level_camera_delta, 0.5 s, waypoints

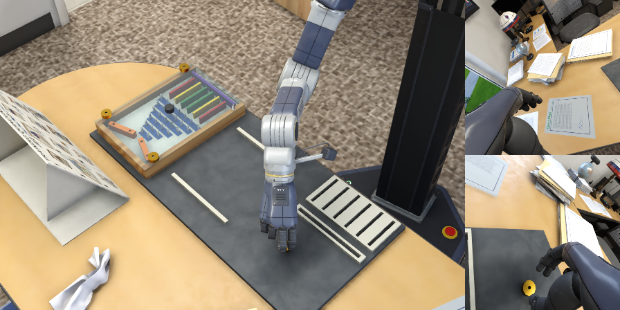R 71 1119 733, 0 100 0, -3 0 -100, 36, tips 15 21 124, 24 73 125, 6 72 125, -10 40 66, -21 39 60. L 497 776 638, 0 100 0, 58 0 82, 96, tips 15 12 123, 21 -106 124, 4 -106 125, -13 -107 122, -28 -104 102. Base. Camera 1189, -3 76 65, 100 4 0

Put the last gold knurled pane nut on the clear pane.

R499530500500500500499t499500500i500500500m500499501r500500499l500500500 L500500500500500500500
